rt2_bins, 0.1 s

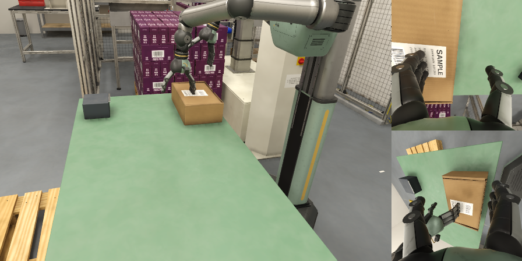R 465 -201 227, 43 1 -90, -90 -2 -43, 126, tips 0 -75 145, 23 74 147, 0 74 147, -23 74 147. L 593 -50 115, 8 1 -100, 100 3 8, 119, tips 0 69 145, 23 -68 146, 0 -68 147, -23 -68 147. Base. Camera 838 1181 587, -23 -85 -48, -97 24 4

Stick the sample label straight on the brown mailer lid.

0 128 128 128 128 128 128 1 128 128 128 128 128 128 128 128 128 128 128 128 127 128 130 128 128 128 16 128 128 128 128 128 128 128 128 128 128 128 128 128 128 128
